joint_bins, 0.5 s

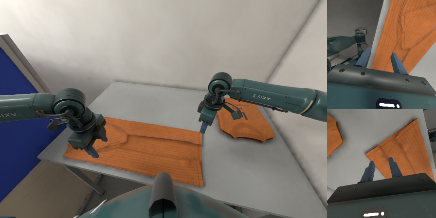R joints 84 45 -89 106 -95 88 4, 447 -179 165, 0 0 -100, -84 54 0, 40. L joints 103 62 -112 128 -92 78 -31, 350 235 168, 1 1 -100, 99 -12 0, 57. Torso joints 416. Base. Head 0 42. Camera 113 0 570, 74 0 -67, 0 -100 0

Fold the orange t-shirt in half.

122 121 127 110 124 123 154 92 121 82 129 124 126 119 217 131 127 128 128 128 128 128
